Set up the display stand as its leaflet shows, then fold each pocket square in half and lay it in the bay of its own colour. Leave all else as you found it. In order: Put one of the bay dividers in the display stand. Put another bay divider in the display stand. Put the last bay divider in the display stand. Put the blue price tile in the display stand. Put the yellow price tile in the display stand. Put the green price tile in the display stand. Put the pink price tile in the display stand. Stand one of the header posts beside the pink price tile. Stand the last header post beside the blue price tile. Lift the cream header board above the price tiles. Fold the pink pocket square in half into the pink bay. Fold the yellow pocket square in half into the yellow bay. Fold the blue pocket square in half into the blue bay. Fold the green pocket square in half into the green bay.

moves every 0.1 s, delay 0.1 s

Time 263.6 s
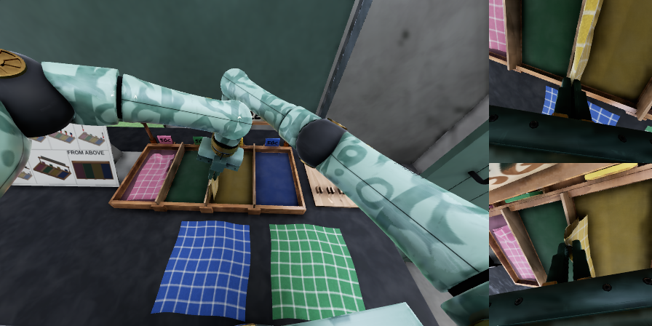C547 R476601370466594501594534495008e536551310 L474601329466594501594534495002e435522295 E492547

R501504499 L500504499
R501505500 L502505499
R502506500 L503506499
R505506499 L505507499
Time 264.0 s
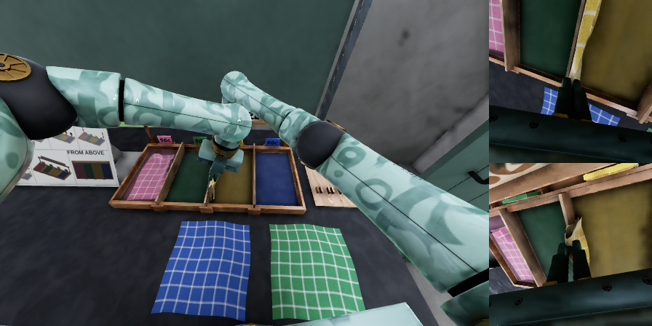C547 R476603370466594502594534495008e536552310 L474603329466594501594534495002e435523296 E492547

R509506499500500499500 L508506499500500499500
R511506499 L510505499
R510505499500500499500 L511505499500500499500
R511505499500500499500 L511505499
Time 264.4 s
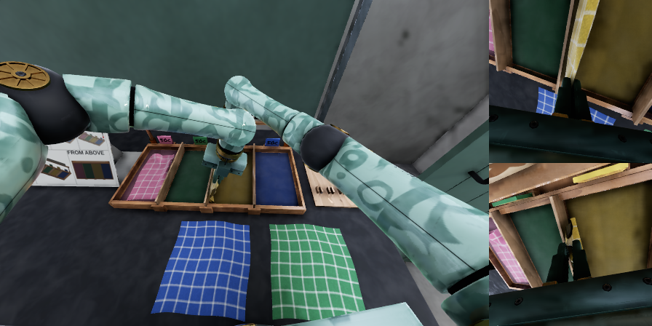C547 R479606370467594502594534495008e540555310 L477606329466594501594534495002e438525296 E492547

R510506499500500499500 L511506499500501499500
R510506499500500499500 L510507499500500498500
R509506499500500498500 L510507499500500498500
R510507499 L509507499
